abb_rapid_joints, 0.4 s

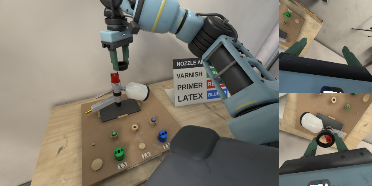R joints 146 47 -90 84 -74 109 -152, 540 -310 277, -1 0 -100, -20 98 0, 51. L joints 167 37 -86 95 -48 115 -111, 390 186 419, 0 0 -100, 0 100 0, 110. Torso joints 344. Base. Head -46 38. Camera 195 -62 458, 56 -57 -61, -71 -70 0
T_ROB_R: MoveAbsJ [145.7,46.7,-90.3,84.3,-74.4,109.3,-151.5], vmax, fine, tool0;
T_ROB_R: g_MoveTo 50.5;
T_ROB_L: MoveAbsJ [166.8,37.2,-86.2,95.1,-48.0,115.0,-111.1], vmax, fine, tool0;
T_ROB_L: g_MoveTo 110.0;
Set_torso [344.3];
Set_base [0.0,0.0,0.0];
Set_head [-45.5,37.5];

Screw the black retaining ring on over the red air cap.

T_ROB_R: MoveAbsJ [143.1,42.1,-90.5,79.3,-76.6,106.7,-161.7], vmax, fine, tool0;
T_ROB_R: g_MoveTo 40.6;
Set_base [-0.1,-0.1,0.0];
